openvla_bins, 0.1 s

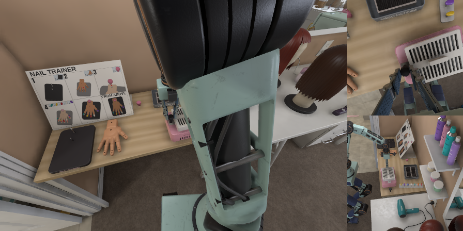R -13 -3 637, 0 67 74, 98 -16 14, 26. Base. Camera 599, 0 -66 -75

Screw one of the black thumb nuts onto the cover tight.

128 127 128 128 129 129 75 128 128 128
